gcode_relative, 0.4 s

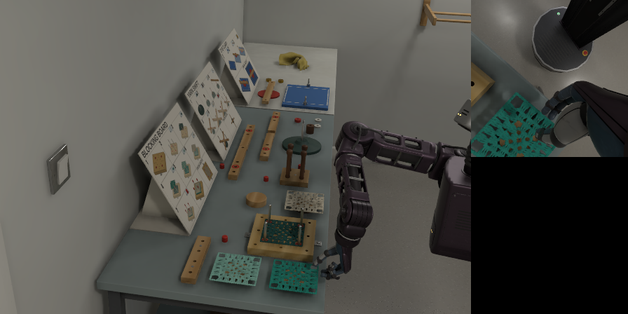R 382 146 62, 75 13 -64, -63 -11 -76, 20, tips 12 23 105, 20 55 105, 5 56 105, -8 34 55, -19 34 49. Base. Camera 203 1383 991, 29 -85 -44, -94 -34 3

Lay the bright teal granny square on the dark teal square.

G91 G1 X3.3 Y0.1 Z-25.0 A0.0 B0.0 C0.0 S20.7
